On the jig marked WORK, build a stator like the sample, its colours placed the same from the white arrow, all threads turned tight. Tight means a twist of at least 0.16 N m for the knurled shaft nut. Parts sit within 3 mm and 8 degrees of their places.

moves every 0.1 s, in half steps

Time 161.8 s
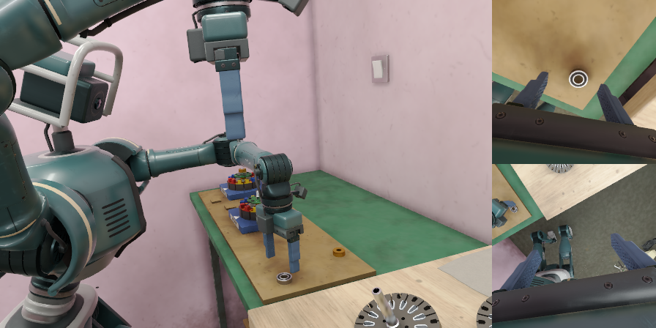C513 R495518366501600500503500400110e431494338 L509606439500600501552500415078e482551510

L503526482
L501512495
hold
L500500500
hold
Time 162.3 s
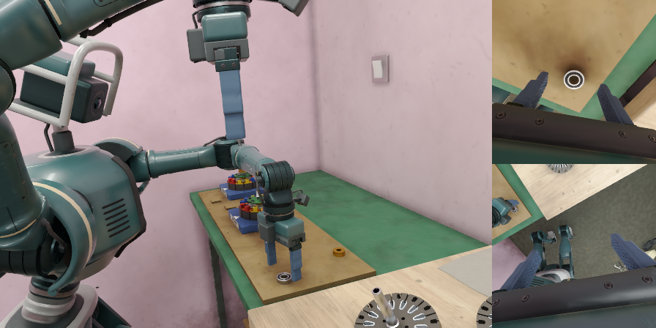C513 R495518366501600500503500400110e431494338 L509609438500600501552501414078e483553508

L500502500499500498471
L500508500
L500512500498500501500
L500514500
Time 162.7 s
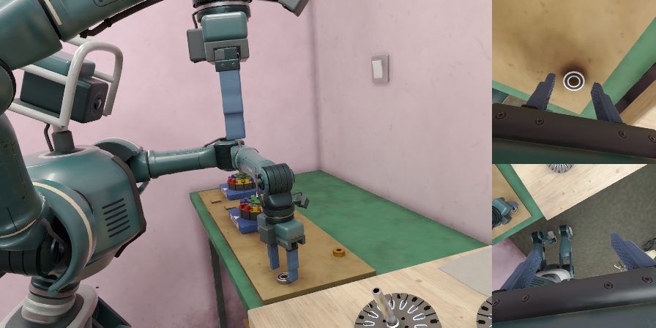C513 R495518366501600500503500400110e431494338 L509610438500600500552500414057e483554508

L500516500
L500518500
L500516500
hold
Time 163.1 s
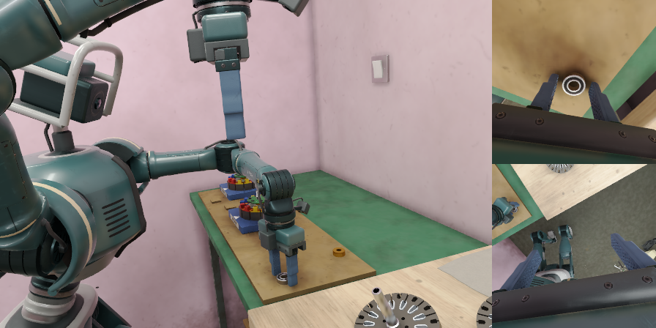C513 R495518366501600500503500400110e431494338 L509614438500600500552500414049e483556508

hold
hold
L500498500500500500460
L500500500500500500460
L500500500500500500460
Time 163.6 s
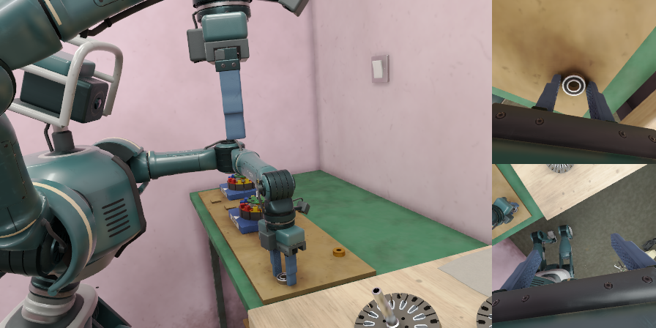C513 R495518366501600500503500400110e431494338 L509614438500600500552500414041e483556508

L500500500500500500463
hold
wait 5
L499494503
L499484510
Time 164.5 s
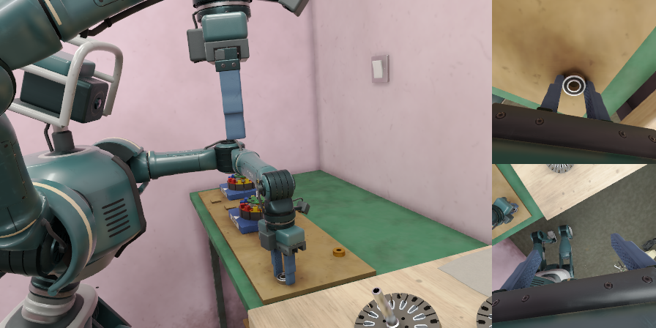C513 R495518366501600500503500400110e431494338 L509614438500600500552500414033e483556508

L498474527
L493468551
L490464573
L491462590
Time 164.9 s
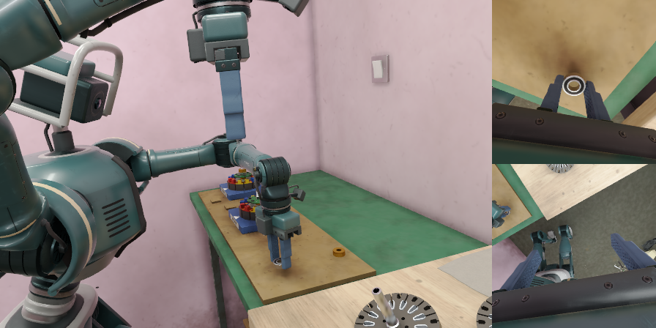C513 R495518366501600500503500400110e431494338 L508607447500600499552499414033e481553518

L489464598
L488466601
L489466602
L489468602
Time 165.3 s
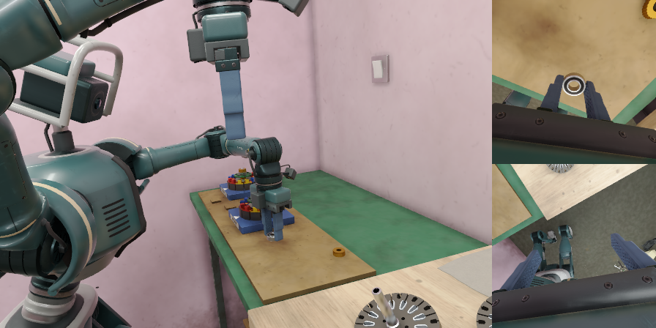C513 R495518366501600500503500400110e431494338 L506601466500600499552499414033e472550536

L489470602
L489470602
L489472602
L487474603e437492559
